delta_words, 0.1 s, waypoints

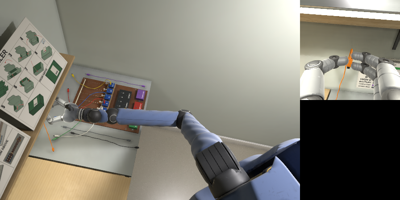R -420 1150 651, -99 6 12, 12 -2 99, 6, tips 0 -15 159, 15 12 160, -15 14 160. Base. Camera 1557, 10 83 55, 99 -12 0

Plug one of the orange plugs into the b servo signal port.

R left 5 away 60 cw 2 tipright 1 close 6t500505497i500497499m500497499 B500500500
